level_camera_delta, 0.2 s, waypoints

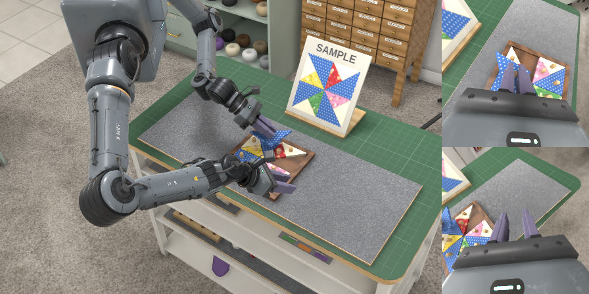R 89 1063 915, 76 60 24, 30 0 -95, 30. L 61 1119 1188, 72 61 -33, -42 0 -91, 12. Base. Camera 1217, -6 70 71, 100 9 0

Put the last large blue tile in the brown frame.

R500500500500500500500 L526505460500487500488 B500500500
